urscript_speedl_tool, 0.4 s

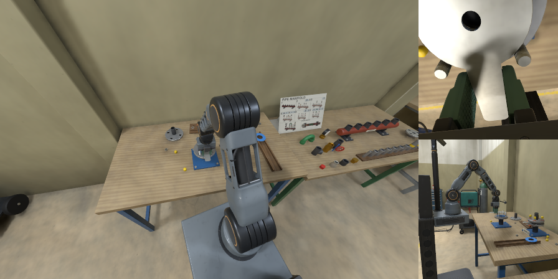R -17 640 488, 0 100 0, 98 0 18, 32. Base. Head -21 48. Camera 1610, 0 74 67, 100 0 0

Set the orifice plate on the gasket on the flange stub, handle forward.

speedl(in_tool([0.000, 0.000, 0.027, 0.00, 0.00, 0.00]), a=5)
rq_move(255)
set_base([0.000, 0.000, 0.000])
set_head([0.00, 0.00])
